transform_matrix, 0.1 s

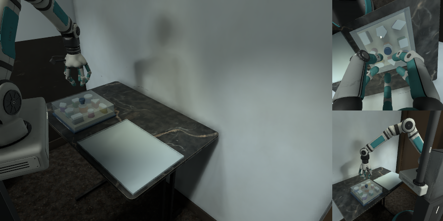R 308 503 960, 1 1 -100, 79 61 1, 46, tips 0 -31 147, 30 -10 147, 19 25 146, -18 25 147, -30 -10 147. Base. Camera 255 -662 1455, 37 77 -51, 91 -41 4
matrix: -0.615 0.789 0.009 0.308 0.789 0.615 0.009 0.503 0.001 0.012 -1.000 0.960; gripper: 0.046; thumb: 0.000 -0.031 0.147; index: 0.030 -0.010 0.147; middle: 0.019 0.025 0.146; ring: -0.018 0.025 0.147; little: -0.030 -0.010 0.147
base: 0.000 0.000 0.000

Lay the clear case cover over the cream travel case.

done
